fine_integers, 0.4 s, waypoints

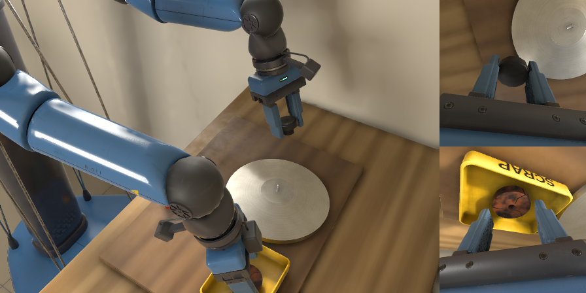R 611 -124 42, 31 17 -94, -48 88 0, 62. L 551 169 107, 34 -3 -94, -47 -87 -14, 40. Base. Camera 726 -430 627, -35 64 -69, 88 48 0
61131,-12393,4210,-6882,27078,1248,6166,55062,16935,10738,-29421,7702,-5330,3976,0,0,0

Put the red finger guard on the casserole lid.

57357,-10818,7426,-6971,27054,1250,6566,55063,16947,10753,-29418,7700,-5337,2891,18,7,0
